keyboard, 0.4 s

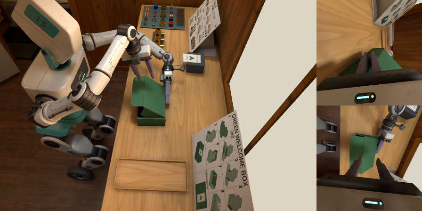R -41 779 734, 28 96 -1, 96 -28 -1, 56. L 76 983 729, -1 46 -89, -1 -89 -46, 14. Base. Camera 1029, 2 81 58, 100 -2 0

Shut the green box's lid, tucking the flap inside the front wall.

R> a10 f21 L> a3 w1
